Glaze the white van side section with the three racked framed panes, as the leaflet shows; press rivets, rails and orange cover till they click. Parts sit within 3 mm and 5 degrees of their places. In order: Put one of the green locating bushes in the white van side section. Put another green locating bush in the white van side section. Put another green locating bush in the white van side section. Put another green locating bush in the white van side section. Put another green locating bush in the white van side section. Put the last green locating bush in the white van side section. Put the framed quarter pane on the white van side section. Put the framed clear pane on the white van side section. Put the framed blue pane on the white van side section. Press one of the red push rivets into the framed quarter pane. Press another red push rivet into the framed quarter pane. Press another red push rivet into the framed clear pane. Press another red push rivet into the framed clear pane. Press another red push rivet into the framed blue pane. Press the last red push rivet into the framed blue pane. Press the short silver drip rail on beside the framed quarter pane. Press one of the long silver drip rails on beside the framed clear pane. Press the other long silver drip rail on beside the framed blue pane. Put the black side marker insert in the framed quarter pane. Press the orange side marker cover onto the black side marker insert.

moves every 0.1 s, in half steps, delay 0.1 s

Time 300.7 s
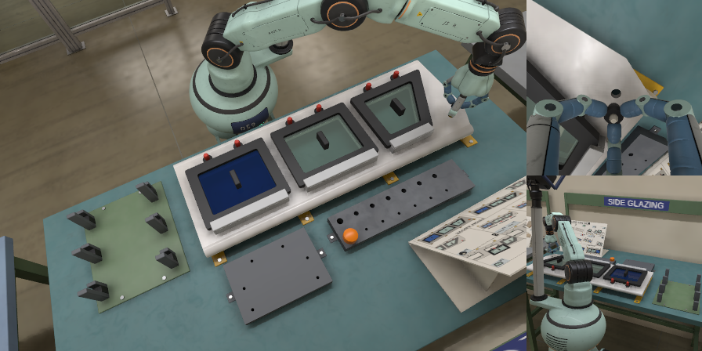C561 R619696402499600500541500409019t500482632i515508632m486508631e536618422

R500500500
hold
hold
R500504500
R500510500
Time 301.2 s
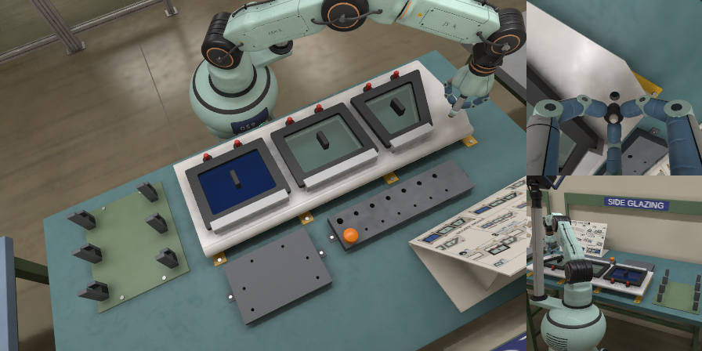C561 R619696402500600500541500409019t500482632i515508632m486508631e536618422

R500512500
R502512500
R502512500
R502512500
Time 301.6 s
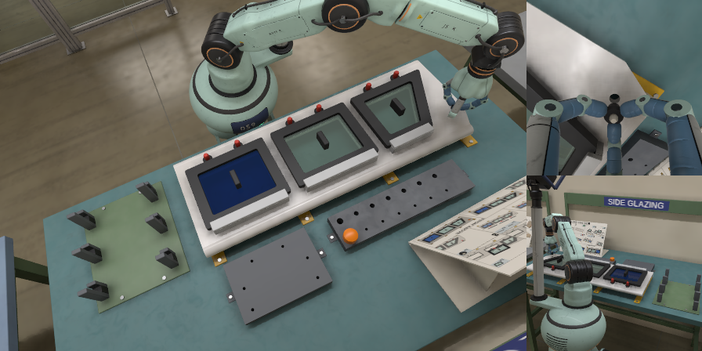C561 R619699402500600500541500409019t500482632i515508632m486508631e536619421

R500510500
R500510500
R500510500
R500512500
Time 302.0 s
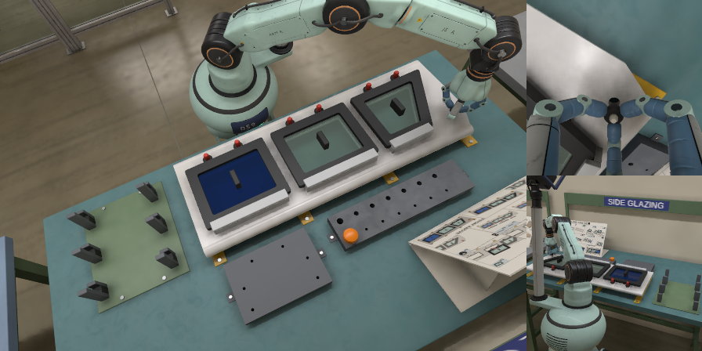C561 R619701402500600500541500409019t500482632i515508632m486508631e537620421

R500512500
R502512500
R502512500
R500512500
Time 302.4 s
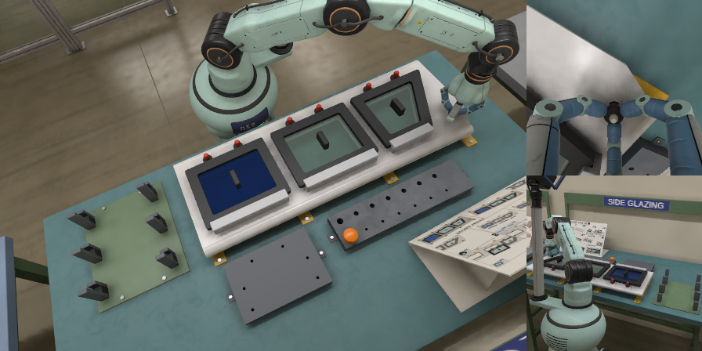C561 R619704402500600500541500409019t500482632i515508632m486508631e537621421

R500510500
R500506500
hold
hold
